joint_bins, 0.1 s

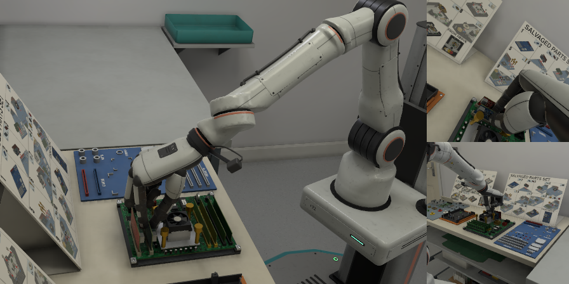R joints 4 13 107 -42 25 42, 714 -74 68, 12 -3 -99, 91 -39 12, 0, tips 21 56 178, 23 76 179, 9 62 105, -14 57 93, -30 55 85. Torso joints 357. Base. Camera 1209 690 791, -56 -66 -49, -80 60 11

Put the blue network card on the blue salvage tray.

128 128 128 128 128 128 0 130 139 123 130 118 122 128 128 127 128 127 128 129 128 127 128 128 128 128
